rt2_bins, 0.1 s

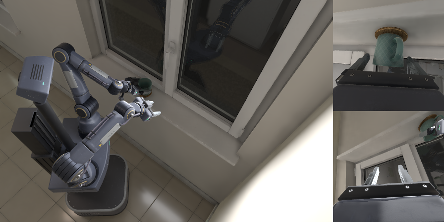R 461 58 1250, 57 48 -66, -54 83 14, 56. L 396 343 1071, 67 49 -55, -60 80 -1, 109. Camera 453 -619 2298, 5 53 -84, 100 -3 5

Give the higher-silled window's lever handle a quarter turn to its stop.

0 129 141 131 133 118 135 125 118 122 135 128 128 128 3
